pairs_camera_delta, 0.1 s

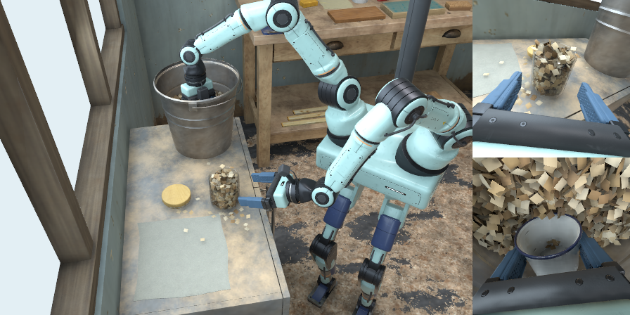R -118 -141 1438, 8 81 58, 82 -38 42, 81. L 40 92 1235, -88 0 47, 38 -61 70, 94. Camera 1748, -3 -76 -64

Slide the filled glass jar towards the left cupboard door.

R: position x=+0 y=+0 z=+0 rotation rx=+0.0 ry=+0.1 rz=+0.0 grip=-10 | L: position x=+0 y=+0 z=+0
